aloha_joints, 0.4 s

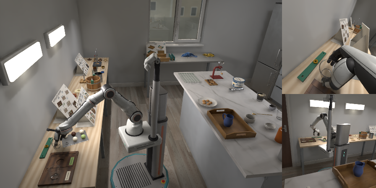R joints -6 32 96 -73 63 128, 734 -92 107, 39 -5 -92, -10 -99 2, 66, tips 21 22 176, 29 111 178, 5 108 177, -18 105 173, -38 122 156. Torso joints 472. Base. Camera 552 1334 1242, -34 -82 -47, -93 37 1
[-0.098, 0.564, 1.674, -1.267, 1.092, 2.232, 0.49, 0.021, 0.022, 0.176, 0.029, 0.111, 0.178, 0.005, 0.108, 0.177, -0.018, 0.105, 0.173, -0.038, 0.122, 0.156, 0.472, 0.000, 0.000, 0.000]

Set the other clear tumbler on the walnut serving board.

[-0.267, 0.529, 1.723, -1.267, 1.100, 2.257, 0.38, 0.022, 0.035, 0.175, 0.030, 0.103, 0.177, 0.005, 0.103, 0.176, -0.018, 0.104, 0.173, -0.039, 0.128, 0.154, 0.473, 0.000, 0.000, 0.000]
